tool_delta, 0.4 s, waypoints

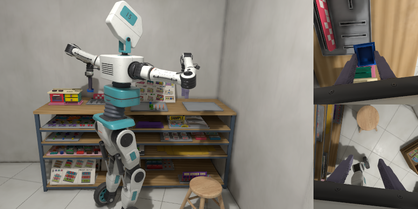R 203 325 1489, 0 100 0, 17 0 -99, 70. L -627 405 2077, -4 100 2, 14 3 -99, 47. Base. Camera 565, 1 26 97, 100 -2 0

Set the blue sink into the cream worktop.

R500500500 L361478473506494503490 B500500500
